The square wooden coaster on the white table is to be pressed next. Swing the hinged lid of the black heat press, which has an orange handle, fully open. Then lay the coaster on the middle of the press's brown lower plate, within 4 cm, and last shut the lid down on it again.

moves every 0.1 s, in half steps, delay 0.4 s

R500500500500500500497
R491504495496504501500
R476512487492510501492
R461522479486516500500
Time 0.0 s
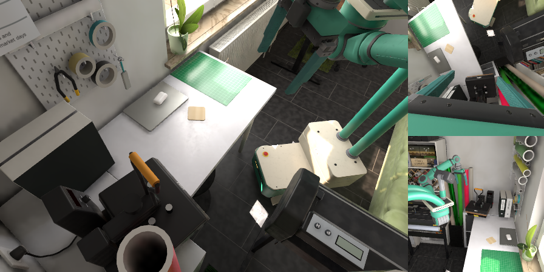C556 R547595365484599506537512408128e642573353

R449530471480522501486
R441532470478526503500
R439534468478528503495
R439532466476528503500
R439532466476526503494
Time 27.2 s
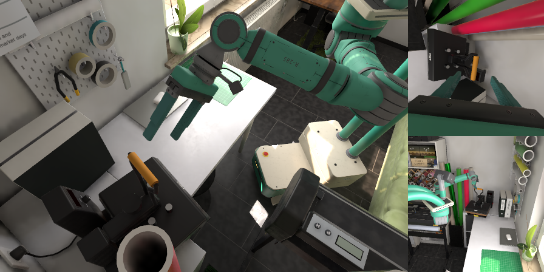C556 R478623332449572454446431452090e606597347

hold
hold
hold
hold
hold
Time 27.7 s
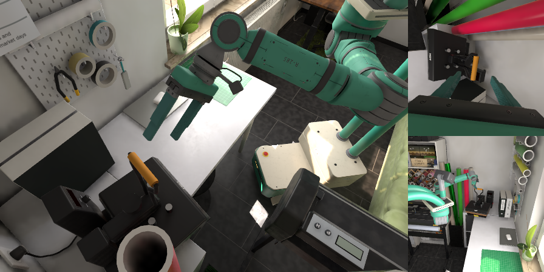C556 R478623332449572454446431452090e606597347

done
